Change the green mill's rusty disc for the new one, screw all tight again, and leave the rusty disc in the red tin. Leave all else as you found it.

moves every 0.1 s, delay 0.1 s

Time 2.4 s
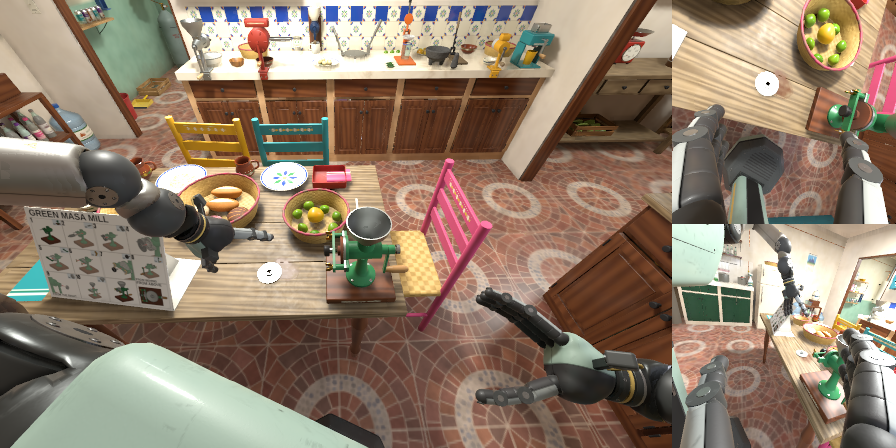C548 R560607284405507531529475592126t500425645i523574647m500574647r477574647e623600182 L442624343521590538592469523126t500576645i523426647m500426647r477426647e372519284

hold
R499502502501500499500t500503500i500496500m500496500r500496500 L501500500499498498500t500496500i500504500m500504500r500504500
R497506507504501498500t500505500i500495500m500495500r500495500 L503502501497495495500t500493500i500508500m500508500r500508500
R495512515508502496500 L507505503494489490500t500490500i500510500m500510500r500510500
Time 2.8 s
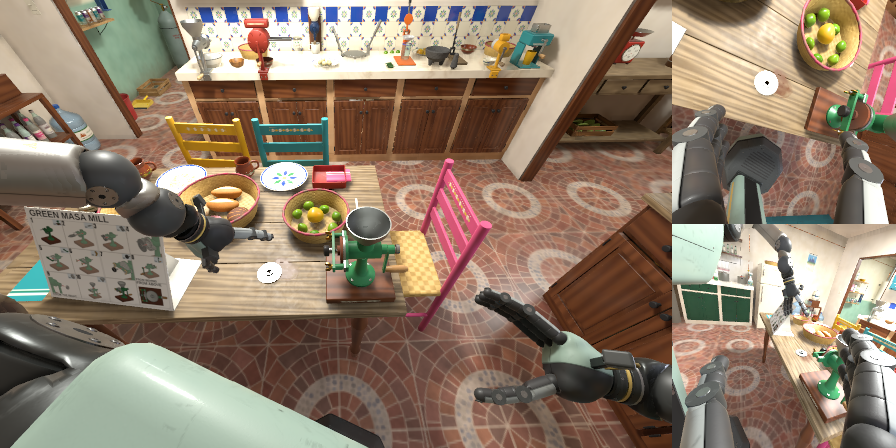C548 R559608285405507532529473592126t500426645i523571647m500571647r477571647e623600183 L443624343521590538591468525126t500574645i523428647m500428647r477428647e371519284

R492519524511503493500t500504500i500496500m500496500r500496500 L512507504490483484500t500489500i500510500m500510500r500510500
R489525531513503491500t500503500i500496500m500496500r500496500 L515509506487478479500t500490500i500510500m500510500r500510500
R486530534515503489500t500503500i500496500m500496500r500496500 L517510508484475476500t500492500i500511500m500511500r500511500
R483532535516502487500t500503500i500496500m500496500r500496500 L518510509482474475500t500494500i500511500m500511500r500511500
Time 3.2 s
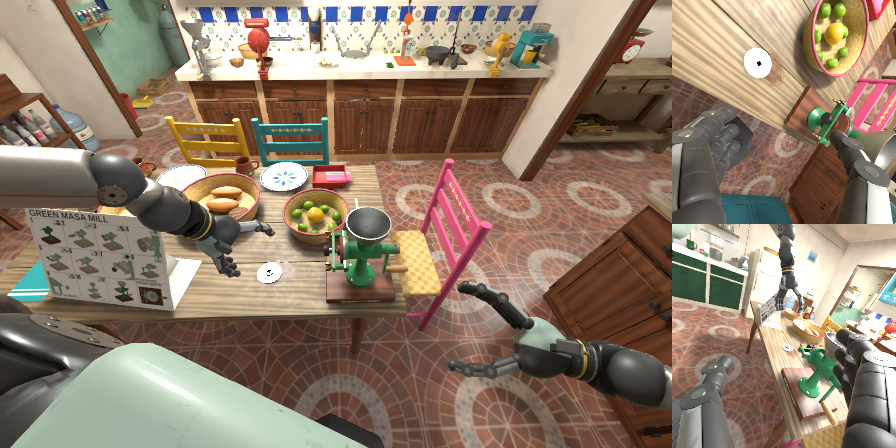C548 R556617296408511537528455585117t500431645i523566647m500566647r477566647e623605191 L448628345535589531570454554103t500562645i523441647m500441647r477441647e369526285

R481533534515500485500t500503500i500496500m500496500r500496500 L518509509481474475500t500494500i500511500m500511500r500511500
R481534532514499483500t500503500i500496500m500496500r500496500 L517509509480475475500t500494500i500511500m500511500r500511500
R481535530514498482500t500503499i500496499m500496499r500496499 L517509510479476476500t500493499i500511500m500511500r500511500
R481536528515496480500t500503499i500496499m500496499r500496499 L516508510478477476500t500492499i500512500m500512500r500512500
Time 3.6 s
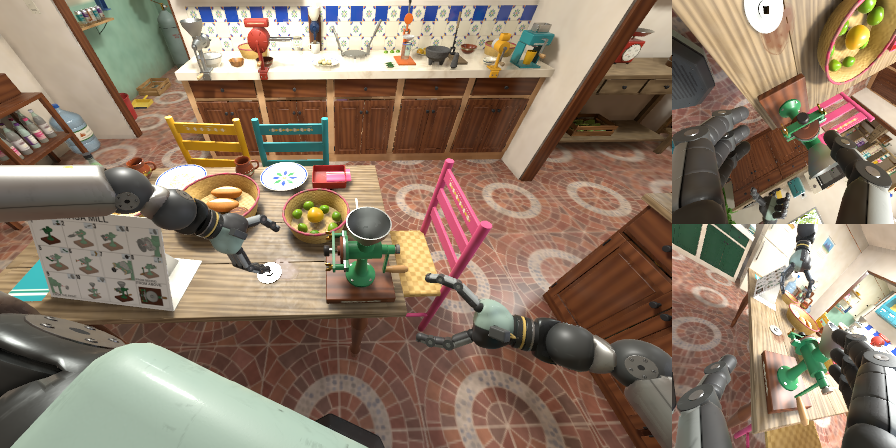C548 R548632311411523540515432572108t500435646i523561647m500561647r477561647e620612205 L457632350557579523524458587084t500556646i523454647m500454647r477454647e367536287

R481537528515494478500t500503500i500496500m500496500r500496500 L515508510476477476500t500491500i500512500m500512500r500512500
R483539526515492475500t500504500i500495500m500495500r500495500 L514509509475478476500t500490500i500512500m500512500r500512500
R486540525515491473500t500504500i500494500m500494500r500494500 L514509508474480477500t500490500i500512500m500512500r500512500
R490539522515490473500t500505500 L513509508472482477500t500490500i500507500m500507500r500507500
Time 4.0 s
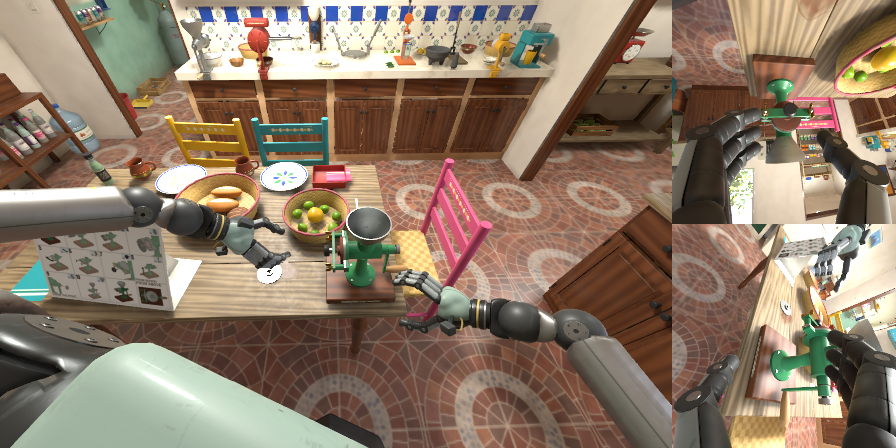C548 R540650324418543539482418554100t500438645i523556647m500556647r477556647e616616221 L464635354575563518483493598061t500546645i523467647m500467647r477467647e367548290

R494536519514489475500t500504500i500495500m500495500r500495500 L512509507471483477500t500490500i500506500m500506500r500506500
R498528514510491479500t500504500i500494500m500494500r500494500 L511511504470485478500t500489500i500504500m500504500r500504500
R501518509507494485500t500504500 L511511503469487479500t500488500
R502510504504497491500t500505500i500495500m500495500r500495500 L511512501468489479500t500495500i500501500m500501500r500501500
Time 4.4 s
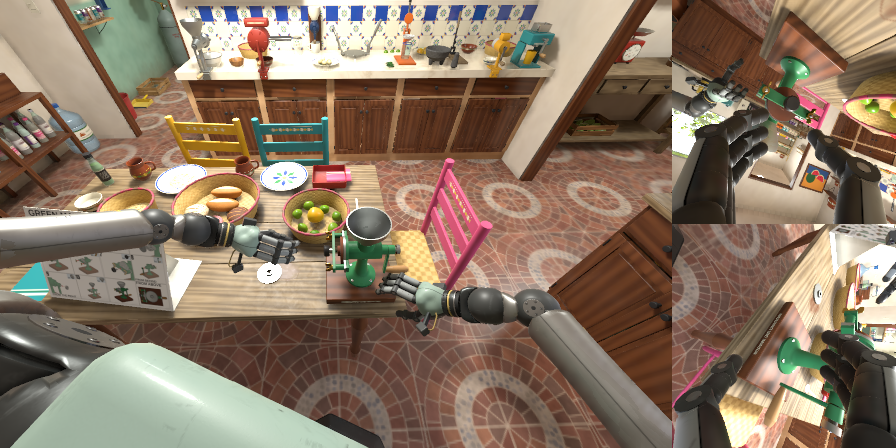C548 R538664332430562537449421534089t500443645i523549646m500549646r477549646e613616234 L469640357590542514467544583043t500535645i523475647m500475647r477475647e368562292

Rt500505500i500495500m500495500r500495500 L510514498467491479500t500491498i500506499m500506499r500506499
Rt500505500i500495500m500495500r500495500 L510515495465493480500t500498500i500501500m500501500r500501500
Rt500505500i500495500m500495500r500495500 L510516492464496481500t500495500
Rt500506500i500495500m500495500r500495500 L510517489466499483500t500491498i500503499m500503499r500503499
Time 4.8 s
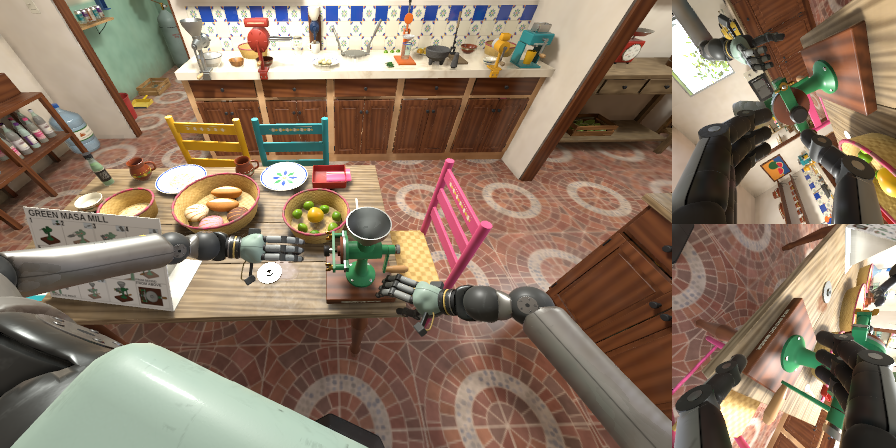C548 R539666333433564537444423531079t500447645i523544646m500544646r477544646e612615236 L473645357598520509478586545033t500528645i523478647m500478647r477478647e372579292

R500499499t500506500i500495500m500495500r500495500 L509517487468501485500t500497500i500499500m500499500r500499500
Rt500505500i500495500m500495500r500495500 L508512489475502489500
Rt500505500i500495500m500495500r500495500 L505508491484502493500t500502501
Rt500504500i500495500m500495500r500495500 L503504494491501496500i500498500m500498500r500498500
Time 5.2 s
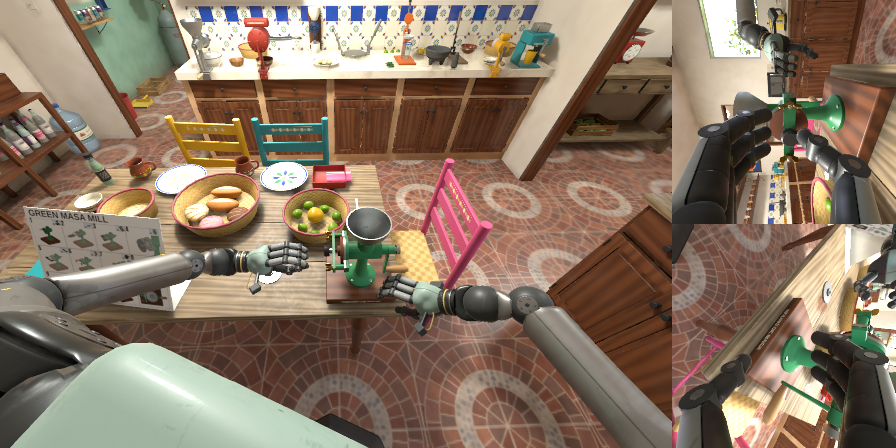C548 R539666333433564537444423532068t500453645i523538646m500538646r477538646e612615236 L476651352600502503498600505029t500524645i523477646m500477646r477477646e378594291

Rt500505500i500495500m500495500r500495500
Rt500505500i500495500m500495500r500495500
Rt500505500i500495500m500495500r500495500
Rt500505500i500495500m500495500r500495500
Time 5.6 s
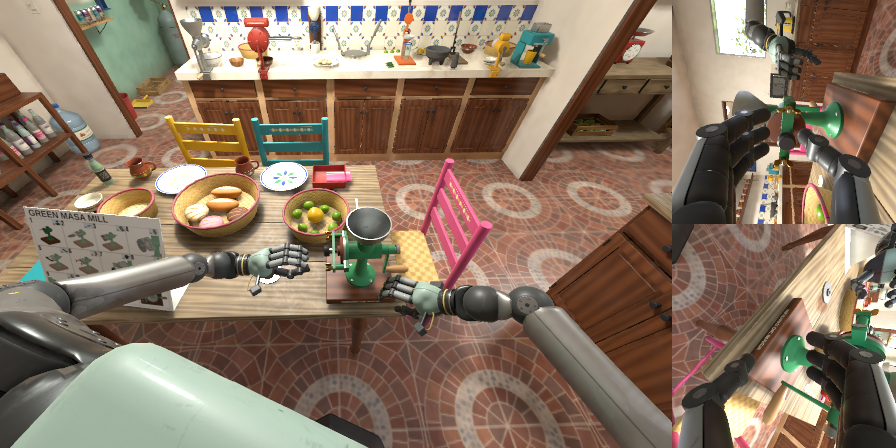C548 R539666333433564537444423532057t500458645i523533646m500533646r477533646e612615236 L477652352600500502500600500031t500525645i523476646m500476646r477476646e379596291

Rt500505500i500495500m500495500r500495500
Rt500505500i500495500m500495500r500495500
R500499498t500505500i500495500m500495500r500495500 L501498498
Rt500505500i500495500m500495500r500495500
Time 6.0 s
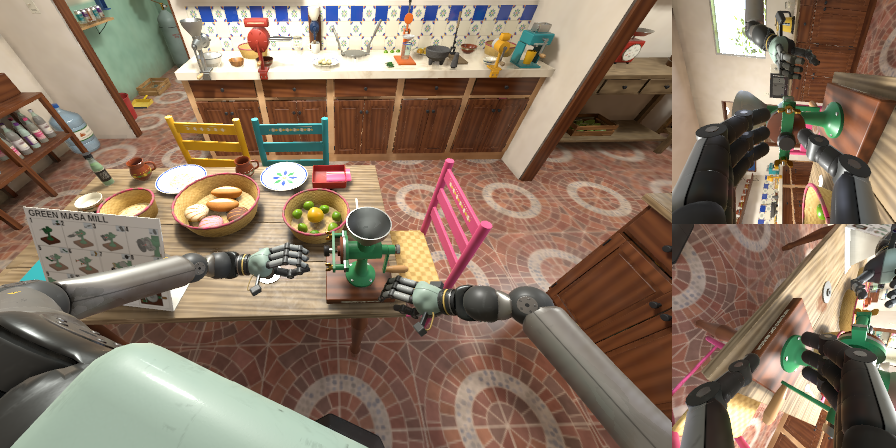C548 R539666333433564537444423532047t500463645i523527646m500527646r477527646e612615236 L477652352600500502500600500031t500525645i523476646m500476646r477476646e379596291

R501499498t500505500i500495500m500495500r500495500
Rt500505500i500495500m500495500r500495500
Rt500506500i500495500m500495500r500495500
Rt500506500i500495500m500495500r500495500
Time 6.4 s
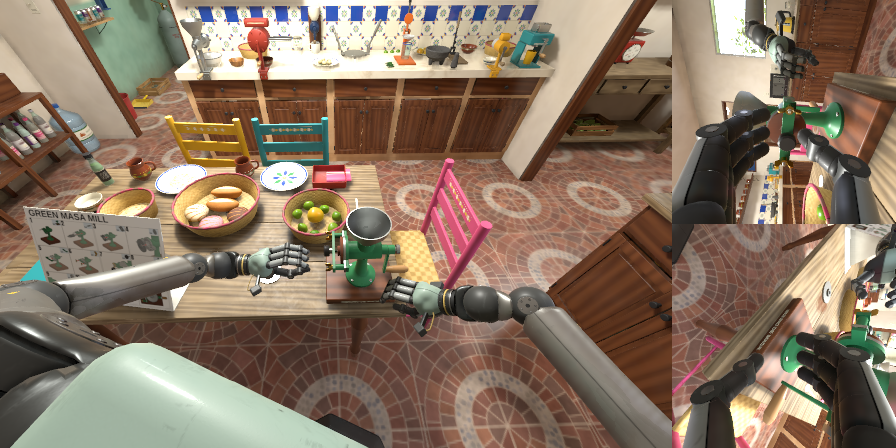C548 R539666333433564537444423532036t500468645i523522646m500522646r477522646e612615236 L477652351600500502500600500031t500525645i523476646m500476646r477476646e379596291

Rt500506500i500495500m500495500r500495500
Rt500506500i500495500m500495500r500495500
Rt500506500i500495500m500495500r500495500
Rt500506500i500495500m500495500r500495500
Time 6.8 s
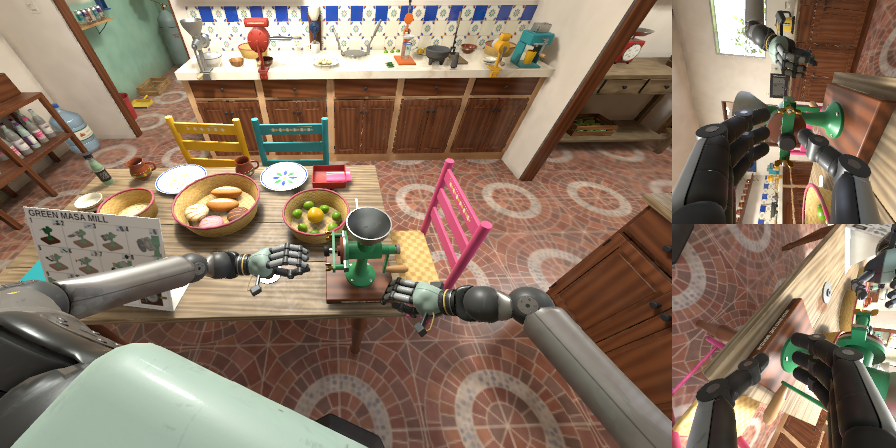C548 R539666333433564537444423532024t500474645i523516646m500516646r477516646e612615236 L477652351600500502500600500031t500525645i523476646m500476646r477476646e379596291

Rt500506500i500495500m500495500r500495500
Rt500506500i500495500m500495500r500495500
Rt500506500i500495500m500495500r500495500
Rt500506500i500495500m500495500r500495500
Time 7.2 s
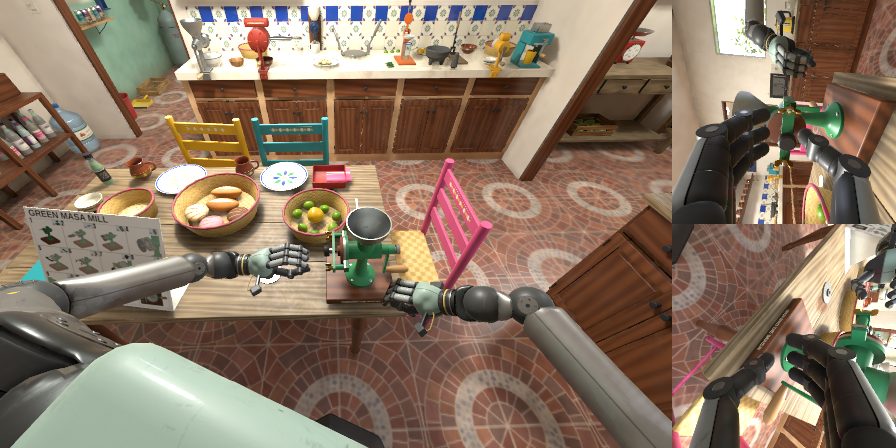C548 R539666333433564537444423532012t500481645i523511647m500511647r477511647e612615236 L477652351600500502500600500031t500525645i523476646m500476646r477476646e379596291

Rt500506500i500495500m500495500r500495500
Rt500506500i500495500m500495500r500495500
Rt500506500i500497500m500497500r500497500
R499500501t500506500 L503497500
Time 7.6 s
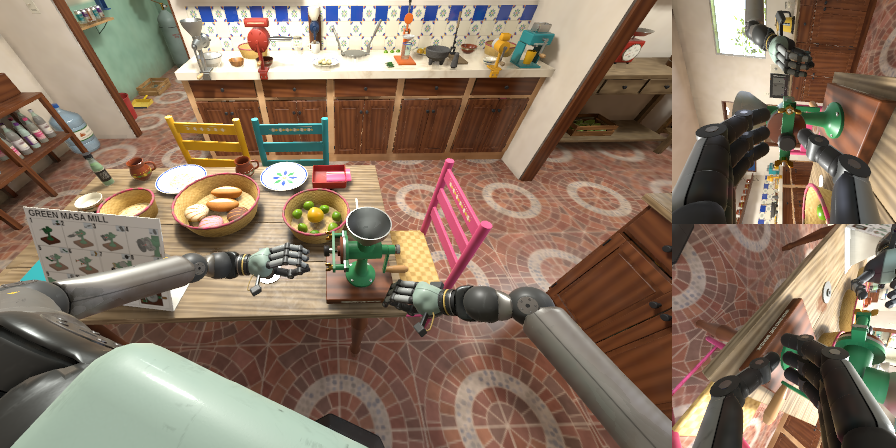C548 R539666333433564537444423532001t500487645i523505647m500505647r477505647e612615236 L477652351600500502500600500031t500525645i523476646m500476646r477476646e379596291

R497503506t500506500 L507495502
R494507514t500504498i500498499m500498499r500498499 L513494505
R492513523t500508496i500496498m500495498r500496498 L520493506
R490517528t500504498i500498499m500497499r500498499 L524494506
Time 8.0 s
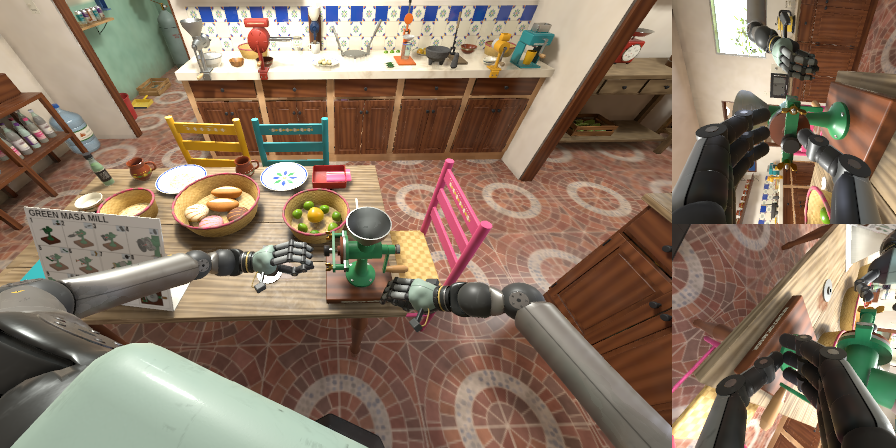C548 R537668337433564537444423532000t500491645i523504646m500506647r477504646e610616239 L481650353600500502500600500031t500525645i523476646m500476646r477476646e380597292

R490520525 L523496503
R492521520501500499500 L519497501
R495519511 L513498499500500500500
R497515505t500503499 L508498498
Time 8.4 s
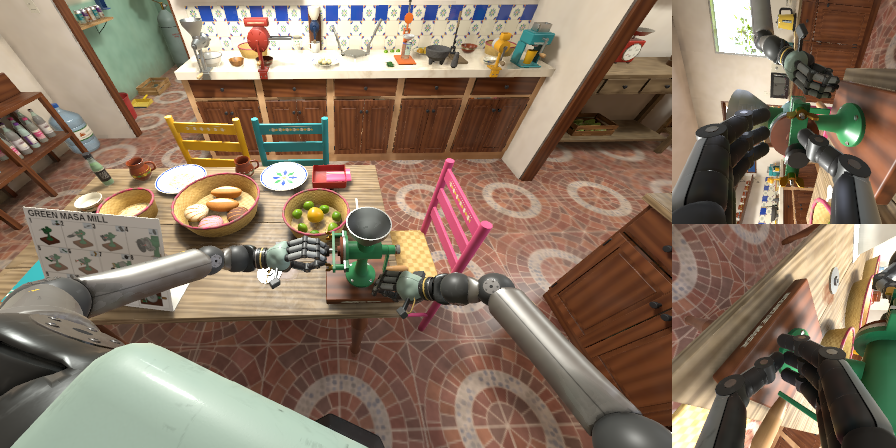C548 R533678347433564537444423531000t500492645i523502645m500506647r477502645e602617249 L489649355600500502500600500031t500525645i523476646m500476646r477476646e384600294

R499510502
R500506500 L501499499
hold
hold
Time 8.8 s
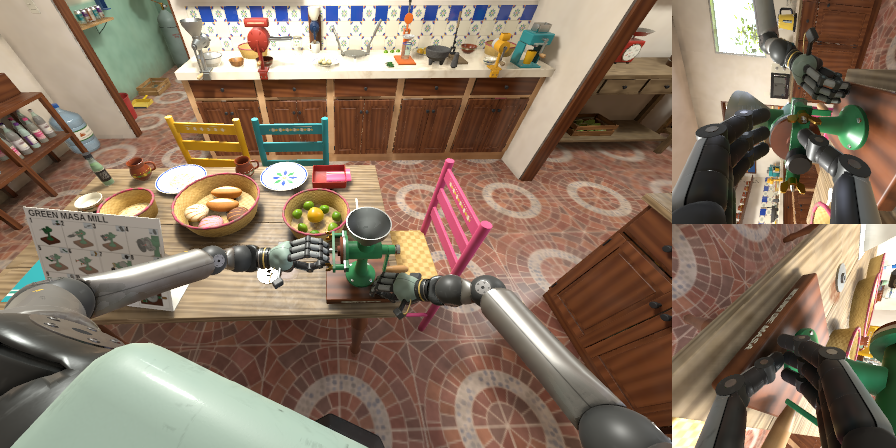C548 R532682349433564538444423531000t500492645i523502645m500506647r477502645e599618252 L491649355600500502500600500031t500525645i523476646m500476646r477476646e385601294

hold
R500500499
R500503499
R500506499
R501506499
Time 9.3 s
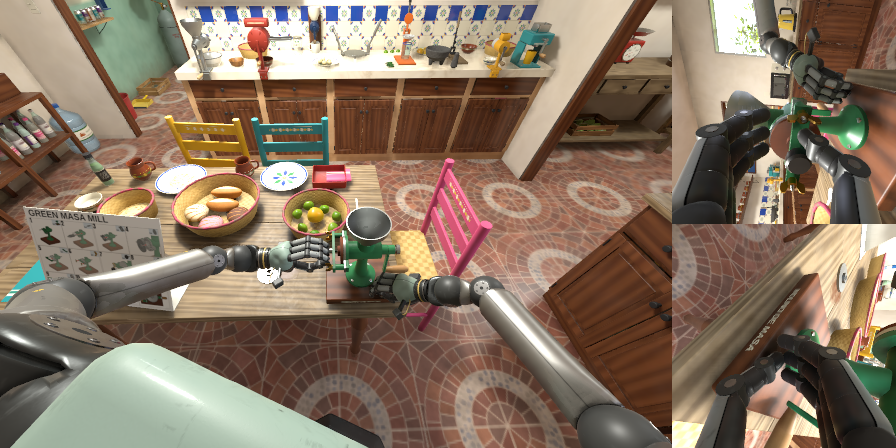C548 R532683349433564538444423531000t500492645i523502645m500506647r477502645e599618252 L491649355600500502500600500031t500525645i523476646m500476646r477476646e385601294

R501507498t500511494i500495498m500491496r500495498
Rt500520487i500489495m500484492r500489495
R500505499t500525481i500485492m500479489r500485492
R500505499t500520486i500491495m500481491r500491495
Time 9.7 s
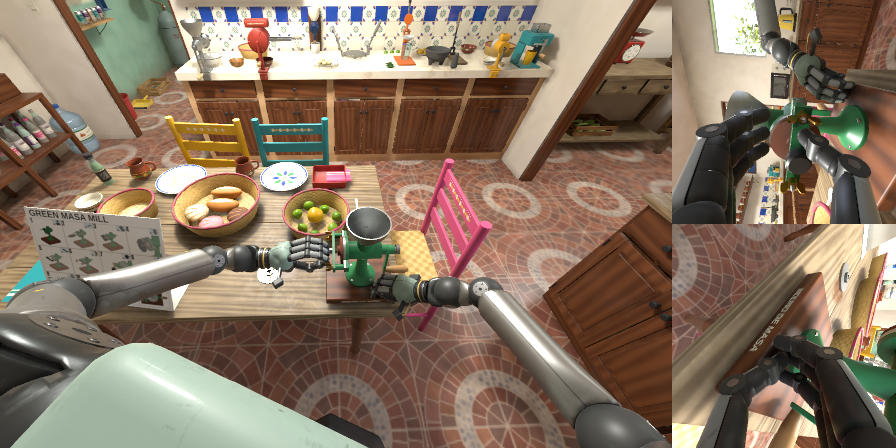C548 R533684350434565538443424531000t500498642i523496643m500509648r477496643e598618252 L491649355600500502500600500031t500525645i523476646m500476646r477476646e385601295

R500505498t500513491i500496499m500482492r500497499
Rt500506496i500500501m500483493r500500501
Rt500503499i500502502m500485494r500502502
R501506498t500499501i500504503m500487496r500504503
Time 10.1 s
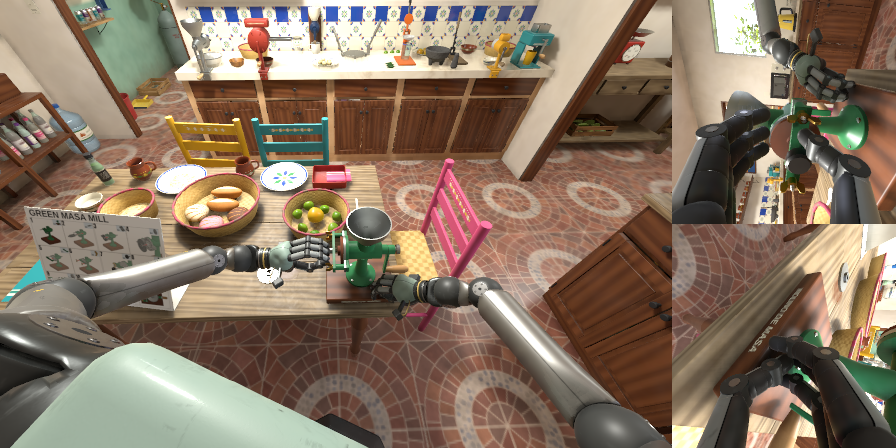C548 R532684350433564538444423531000t500501640i523494642m500510648r477493642e598618253 L491649355600500502500600500031t500525645i523476646m500476646r477476646e385601295

Rt500497502i500505503m500489496r500505503
Rt500496502i500505503m500490497r500505503
Ri500505502m500491497r500505502 L500503496
R500506498t500498501m500491496 L501510489
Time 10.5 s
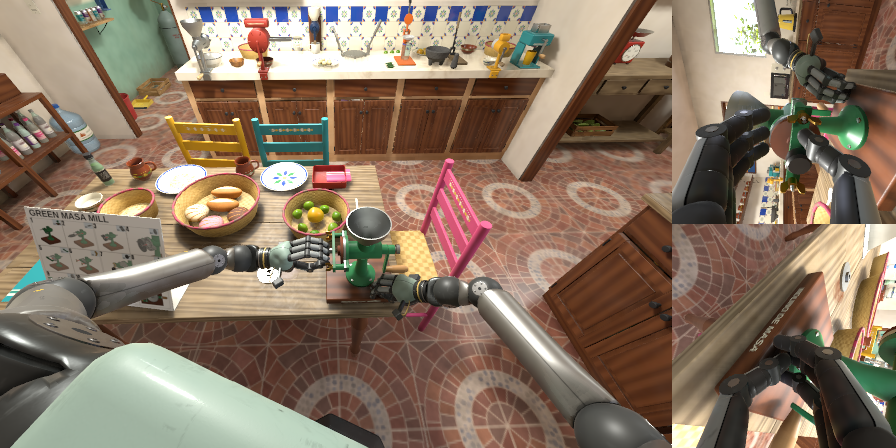C548 R533684350434565538443424531000t500498642i523499645m500510649r477498645e598618253 L491649355600500502500600500031t500525645i523476646m500476646r477476646e385601295

Rt500499501i500502500 L501510482
Rt500500501i500500499m500491496r500500499 L501501477
Rt500501500i500499499m500490496r500499499 L500490480
R500506498t500501499 L500480487
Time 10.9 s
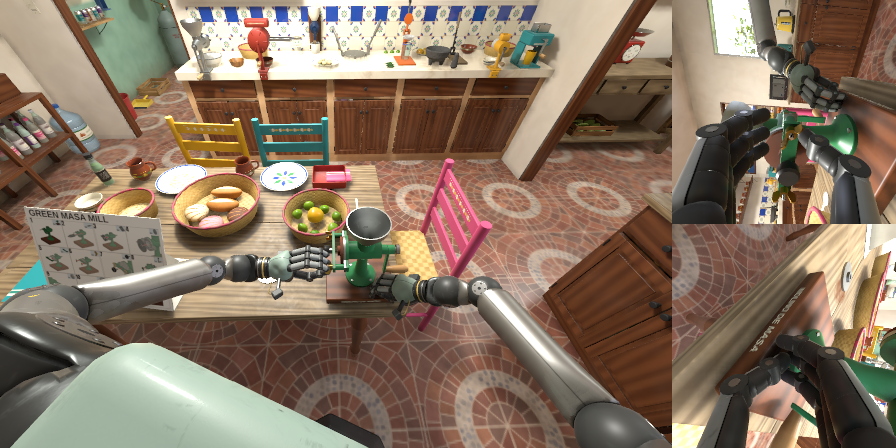C548 R532684350434566538442424531000t500499642i523501645m500510649r477500645e598618253 L491651348600500502500600500032t500526645i523476646m500476646r477476646e383601292

Rt500501499i500499500 L500477500
Rt500497501i500501501m500491496r500502501 L501480512
Rt500494502i500502501m500493497 L500490521t500497499
L500503523t500496499
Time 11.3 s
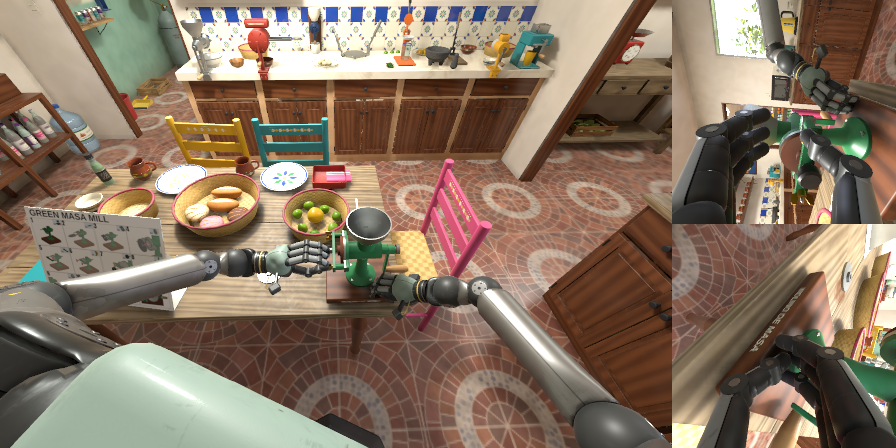C548 R533684350434565538443424531000t500499642i523500645m500510649r477501645e598618253 L491644350600500502500600500034t500528646i523476646m500476646r477476646e380597291

R500507498 L500515517
Rt500495501m500494497 L500522505
L501521493
L501514481t500503501
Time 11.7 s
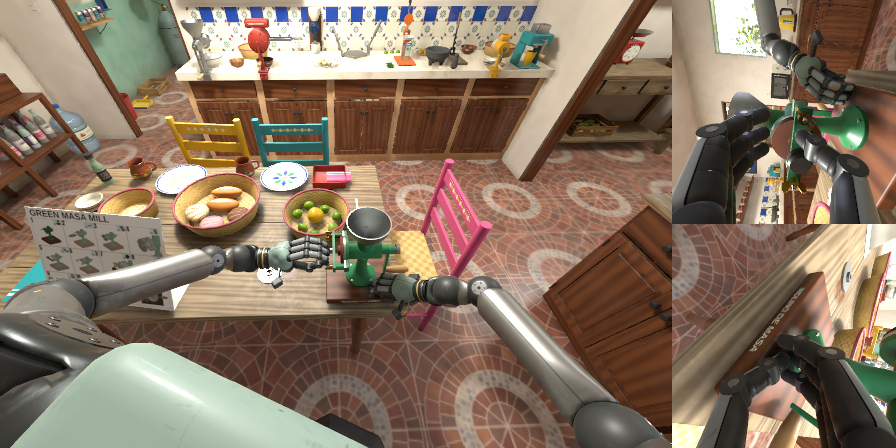C548 R532684350435566538442424531000t500498642i523502646m500510649r477502646e598618253 L490650355600500502500600500028t500521644i523476646m500476646r477476646e385601295

R501506498m500494498 L501503476t500505501
L501489478t500506501
L502480487t500504501
Rt500495501m500495498 L501477500
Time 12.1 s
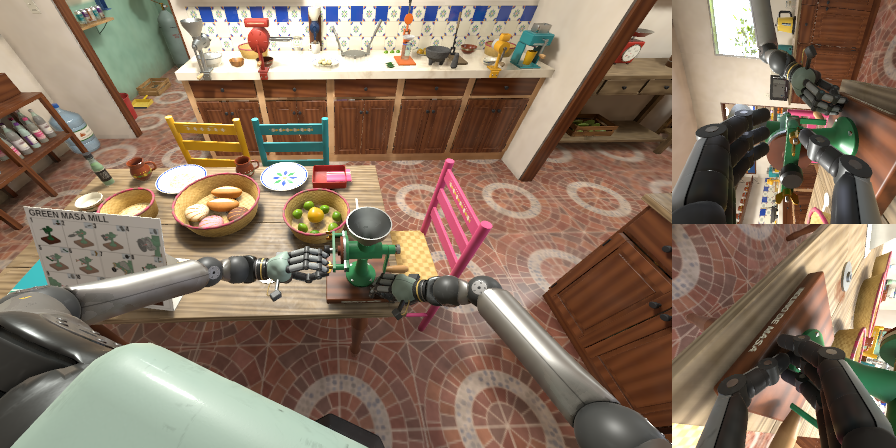C548 R532684350435566538442425531000t500497642i523502646m500510649r477502646e598618253 L491649346600500502500600500034t500527645i523476646m500476646r477476646e382600291

L501481512
L500490521t500497499
L500503522t500496499
Rt500495502 L500515517t500496499
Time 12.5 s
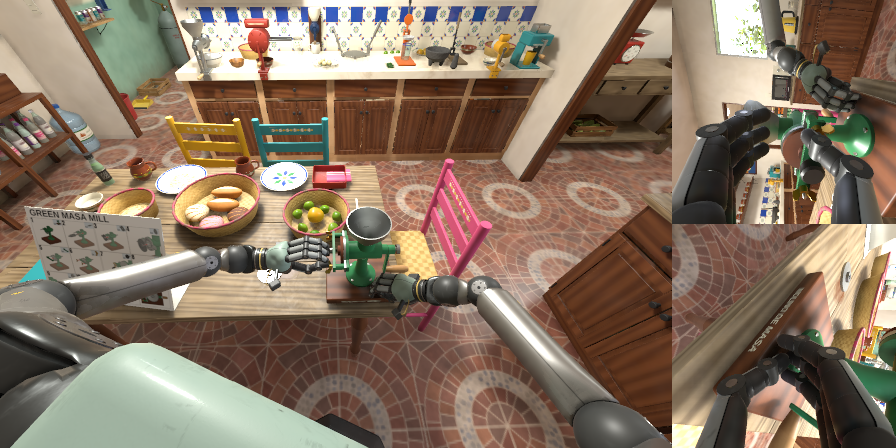C547 R532684350434565538443424531000t500497641i523502646m500509649r477502646e598618254 L490644352600500502500600500034t500528645i523476646m500476646r477476646e381598292

L501522506
R501507497500500502500 L501521492
L501513481
L501502475t500503501
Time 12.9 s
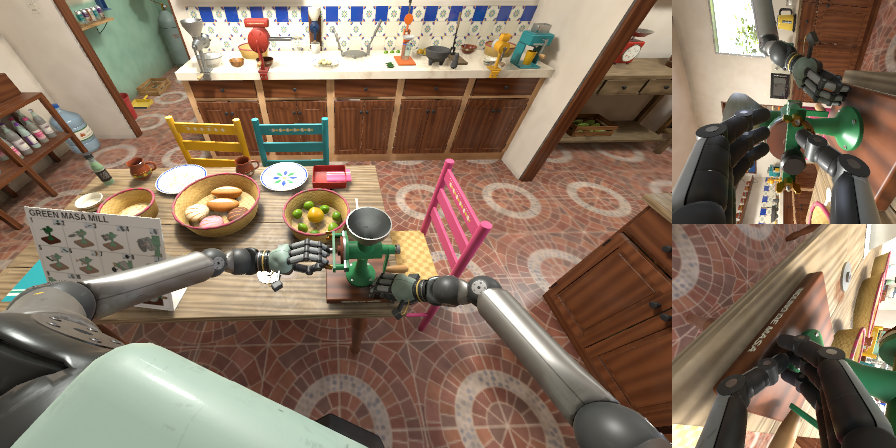C548 R532684350434565538443424531000t500497641i523502646m500509649r477502646e598618253 L490652353600500502500600500029t500523644i523476646m500476646r477476646e385602294

R501506497 L501490478t500504501
Rt500495501m500496498 L501480487t500503501e488486497
L501477500
L501481513
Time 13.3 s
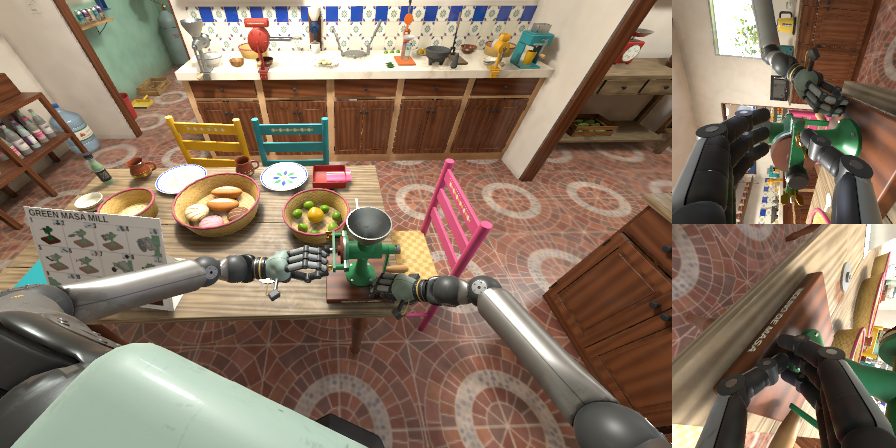C548 R532684350434565538443424531000t500497641i523502646m500509648r477502646e598618253 L490647346600500502500600500035t500529645i523476646m500476646r477476646e380598290

L500490520t500497500
L500503522t500496499
Rt500495502 L500515517t500496499
R502507497 L500523505
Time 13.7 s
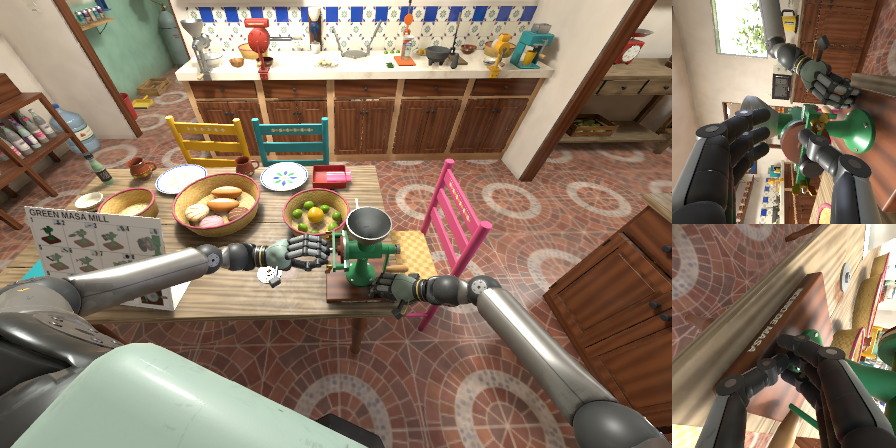C548 R532684350434565538443424531000t500497641i523502646m500509648r477502646e598618254 L490645354600500502500600500031t500525645i523476646m500476646r477476646e382598294

L501521491
L501514481
L502502476t500504501
L502489478
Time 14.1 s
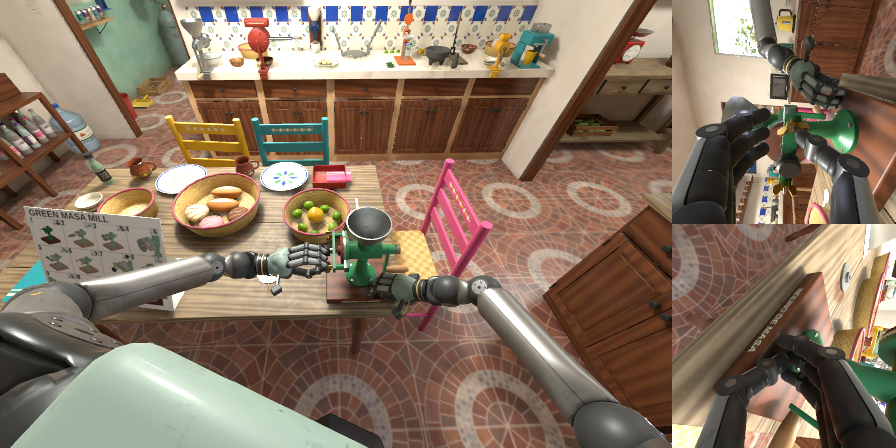C548 R532684350434565537443424531000t500497641i523502646m500509648r477502646e598618253 L490652350600500502500600500029t500523644i523476646m500476646r477476646e384601293

L502480487t500503501
L501477501
Rt500494502 L500482512
L500491521t500497500
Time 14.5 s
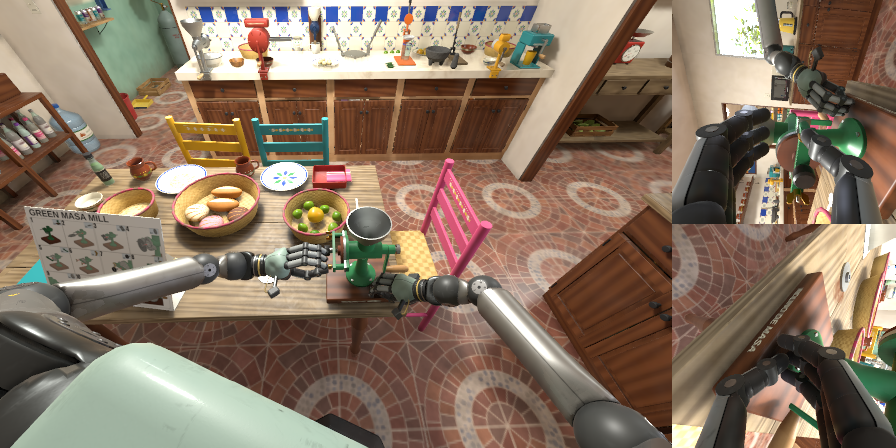C548 R532684350434565538443424531000t500497641i523502646m500509648r477502646e598618253 L490645348600500502500600500035t500529646i523476646m500476646r477476646e380597291

L500503522
L500515517t500497499
L500522505
L501521491
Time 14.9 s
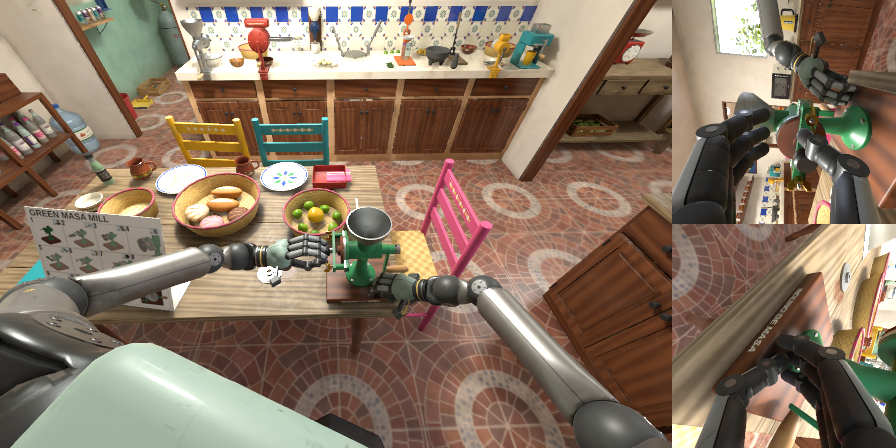C548 R532684350434565537443424531000t500497641i523502646m500509648r477502646e598618253 L490648355600500502500600500030t500523645i523476646m500476646r477476646e383599294

L501514481
L502501476t500503501
L503495481t500503501
Rm500497499 L504500495
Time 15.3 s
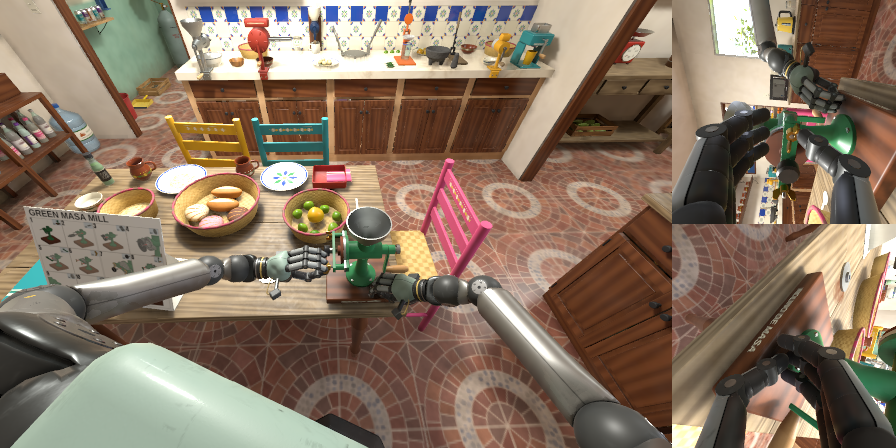C548 R532684350434565538443424531000t500497641i523502646m500509648r477502646e598618253 L490651348600500502500600500031t500525645i523476646m500476646r477476646e383601292

L506506506t500501500
L507508510
L506506508
hold
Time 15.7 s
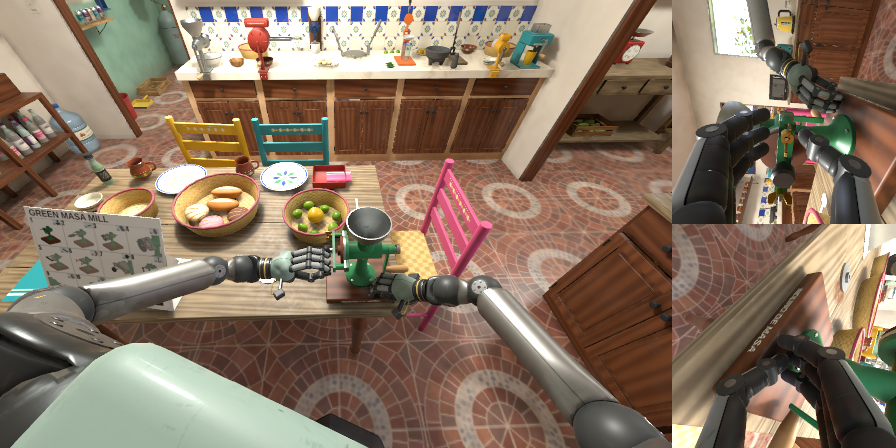C548 R532684350434565537443424531000t500497641i523502646m500509648r477502646e598618253 L492654350600500502500600500032t500526645i523476646m500476646r477476646e385603292

hold
L501500499
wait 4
Lt500499500i500501500m500501500r500501500
Lt500496500i500504500m500504500r500504500
Lt500497499i500501500m500501500r500501500
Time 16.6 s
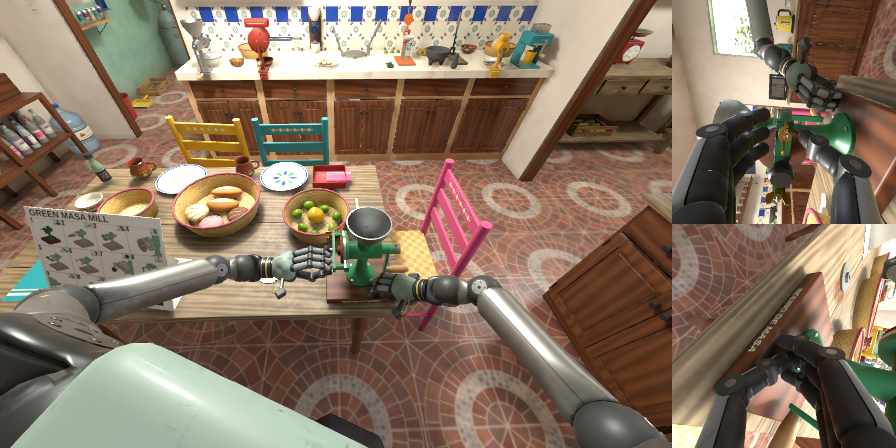C548 R532684350434565538443424531000t500497641i523502646m500509648r477502646e598618253 L492654351600500502500600500031t500526645i523476646m500476646r477476646e386603293

Lt500499500
Li500499500m500499500r500499500
Lt500496500i500502500m500502500r500502500
Rm500496498 Lt500500501i500501500m500501500r500501500
Lt500499500
Lt500495498i500503499m500503499r500503499
Rt500495502 Lt500499500i500499500m500499500r500499500
Lt500496499i500502500m500502500r500502500
Lt500501501i500500501m500500501r500500501
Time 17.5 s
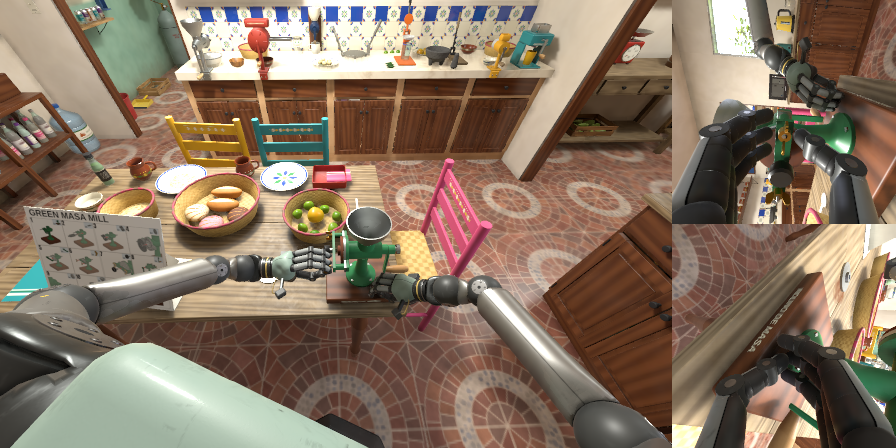C548 R532684350434565538443424531000t500497641i523502646m500509648r477502646e598618253 L492654351600500502500600500022t500520644i523480646m500480646r477480646e386603293

Lt500497500i500504500m500504500r500504500
Lt500497501i500505500m500505500r500505500
Lt500496500i500505500m500505500r500505500
Lt500496500i500505500m500505500r500505500
Lt500495500i500505500m500505500r500505500
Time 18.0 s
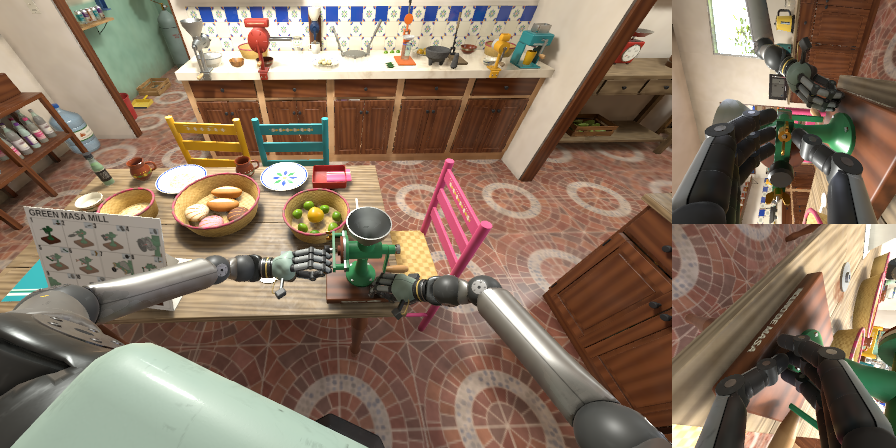C548 R532684350434565538443424531000t500497641i523502646m500509648r477502646e598618253 L492654351600500502500600500015t500517645i523484647m500484647r477484647e386603293

Li500505500m500505500r500505500
Rt500494502m500497499 Lt500501500i500505500m500501500r500505500
L500499499500501500500i500505500r500505500
Li500505500m500500499r500505500
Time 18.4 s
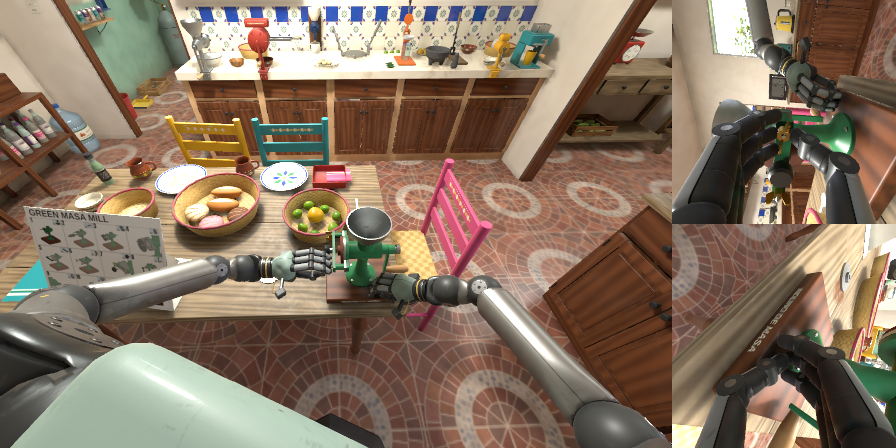C548 R532684350434565537443424531000t500497641i523502646m500509648r477502646e598618253 L492654351600500502500600500012t500516645i523489647m500486647r477489647e386603293

Li500505500r500505500
Lt500498500i500500499m500502500r500500499
Lt500494498i500501499m500504499r500501499
hold
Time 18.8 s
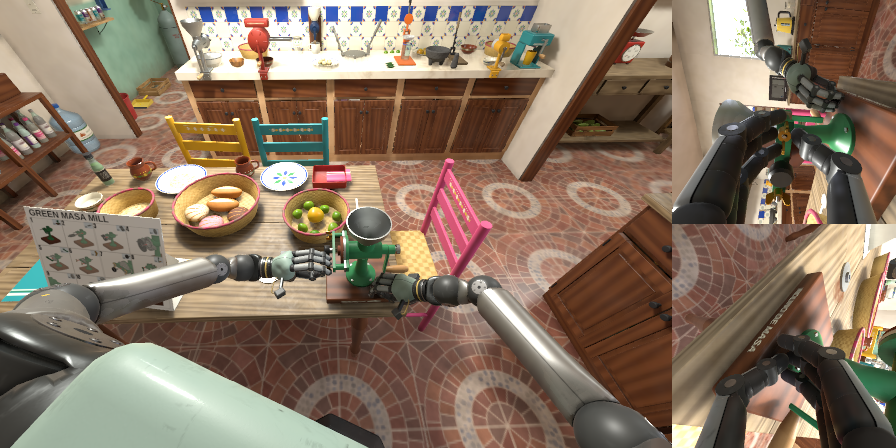C548 R532684350434565538443424531000t500497641i523502646m500509648r477502646e598618253 L492654351600500501500600500013t500517645i523493646m500486647r477493646e386603293

L498500499
L495500499t500494498m500505498r500502499
Rm500496499 L488500499500500501500t500493498i500502499r500503499
L483500499500500503500m500506498
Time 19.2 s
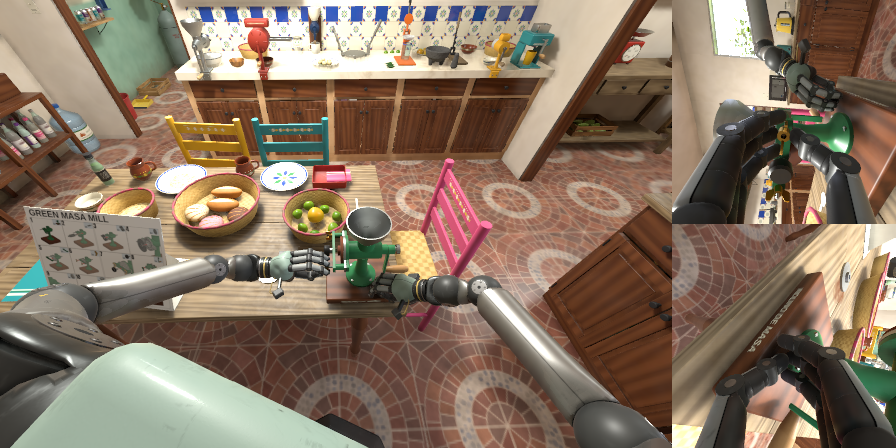C548 R532684350434565537443424531000t500497641i523502646m500509648r477502646e598618253 L490655350600500501500600500011t500515645i523493646m500486647r477492646e386603293

L480503499500500508500r500503499
L481507500500500514500t500493497i500502499m500507498
L483511500500500521500r500503499
L486514500499500527500i500503499
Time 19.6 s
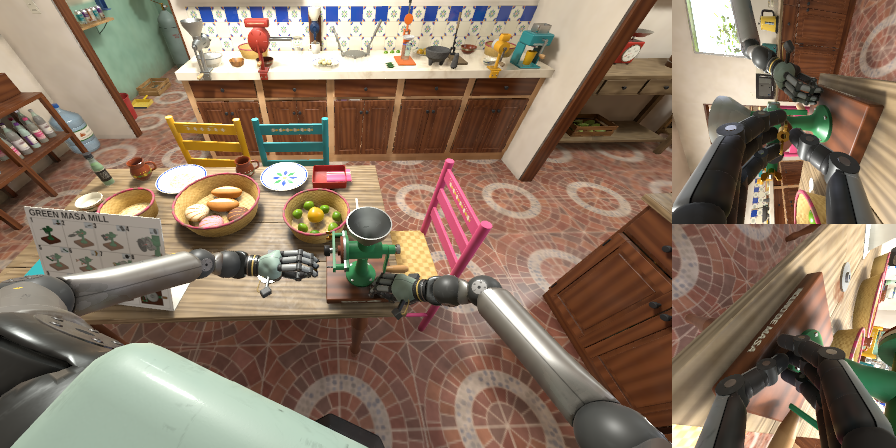C548 R532684350434565538443424531000t500496641i523502646m500509648r477502646e598618253 L482657351599515501485599500010t500514645i523494645m500486647r477493646e381596293

L487516501499500530500t500493497
L487516500499500531500t500492497m500508497r500504499
L487516500500500531500
R502507497 L488517500500500532500t500491496m500509497r500505498
